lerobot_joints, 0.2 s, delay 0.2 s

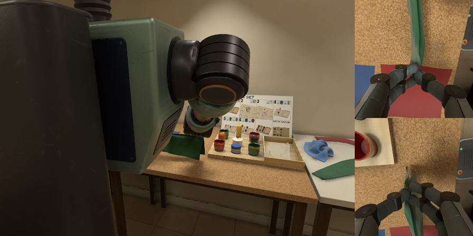R joints 50 -16 59 -10 -110 -167, 628 -96 148, -2 1 -100, -100 8 2, 0, tips 0 -15 144, 12 1 145, -12 -2 145. L joints 51 -15 56 -10 -107 5, 643 99 149, 2 -1 -100, -100 7 -2, 0, tips 0 9 146, 12 -1 147, -12 -2 146. Torso joints 737. Base. Camera -313 -274 510, 92 28 -28, 29 -96 -2
{"right_j1.pos": 49.6, "right_j2.pos": -15.9, "right_j3.pos": 58.7, "right_j4.pos": -10.3, "right_j5.pos": -109.7, "right_j6.pos": -166.6, "right_grip.pos": 0, "right_thumb_x.pos": 0.0, "right_thumb_y.pos": -14.7, "right_thumb_z.pos": 144.0, "right_index_x.pos": 11.5, "right_index_y.pos": 1.0, "right_index_z.pos": 144.5, "right_middle_x.pos": -11.5, "right_middle_y.pos": -2.0, "right_middle_z.pos": 145.3, "left_j1.pos": 51.2, "left_j2.pos": -15.2, "left_j3.pos": 56.0, "left_j4.pos": -9.6, "left_j5.pos": -106.8, "left_j6.pos": 4.9, "left_grip.pos": 0, "left_thumb_x.pos": 0.0, "left_thumb_y.pos": 9.1, "left_thumb_z.pos": 145.6, "left_index_x.pos": 11.5, "left_index_y.pos": -1.5, "left_index_z.pos": 146.9, "left_middle_x.pos": -11.5, "left_middle_y.pos": -2.2, "left_middle_z.pos": 146.0, "t1.pos": 737.5, "forward.pos": 0.0, "left.pos": 0.0, "turn_left.pos": 0.0}

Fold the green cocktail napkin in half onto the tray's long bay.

{"right_j1.pos": 49.4, "right_j2.pos": -16.2, "right_j3.pos": 58.7, "right_j4.pos": -10.5, "right_j5.pos": -109.6, "right_j6.pos": -166.4, "right_grip.pos": 0, "right_thumb_x.pos": 0.0, "right_thumb_y.pos": -12.2, "right_thumb_z.pos": 143.0, "right_index_x.pos": 11.5, "right_index_y.pos": 0.0, "right_index_z.pos": 144.2, "right_middle_x.pos": -11.5, "right_middle_y.pos": -4.8, "right_middle_z.pos": 143.5, "left_j1.pos": 51.2, "left_j2.pos": -15.2, "left_j3.pos": 56.0, "left_j4.pos": -9.6, "left_j5.pos": -106.8, "left_j6.pos": 4.9, "left_grip.pos": 0, "left_thumb_x.pos": 0.0, "left_thumb_y.pos": 0.4, "left_thumb_z.pos": 141.9, "left_index_x.pos": 11.5, "left_index_y.pos": 6.2, "left_index_z.pos": 143.4, "left_middle_x.pos": -11.5, "left_middle_y.pos": 3.0, "left_middle_z.pos": 143.5, "t1.pos": 737.5, "forward.pos": 0.0, "left.pos": 0.0, "turn_left.pos": 0.0}
